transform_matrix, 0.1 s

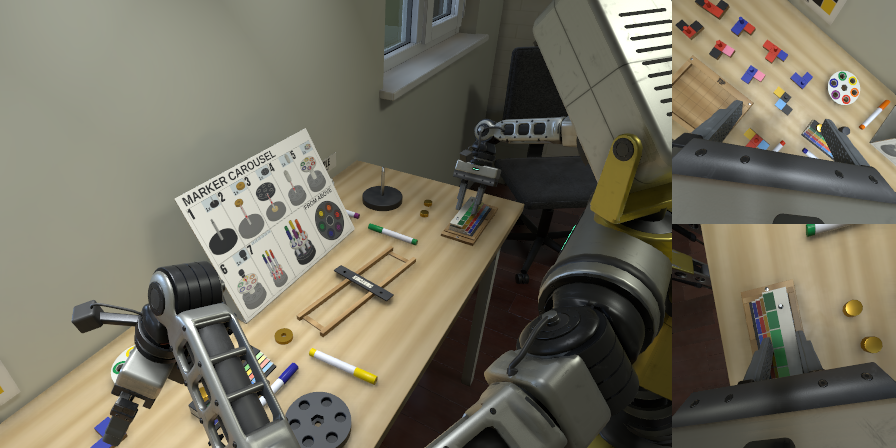R 424 -450 46, -3 47 -88, 100 6 0, 33. L 491 478 222, 43 25 -87, 50 -87 0, 110. Base. Camera 46 621 732, 51 -66 -56, -80 -60 -3
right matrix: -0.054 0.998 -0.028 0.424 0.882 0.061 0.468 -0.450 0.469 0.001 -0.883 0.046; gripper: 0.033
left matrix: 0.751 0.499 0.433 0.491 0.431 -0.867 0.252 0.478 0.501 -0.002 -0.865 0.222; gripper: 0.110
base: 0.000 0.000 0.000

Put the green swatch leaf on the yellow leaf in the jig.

right matrix: -0.056 0.998 -0.031 0.425 0.881 0.064 0.468 -0.451 0.469 -0.002 -0.883 0.041; gripper: 0.025
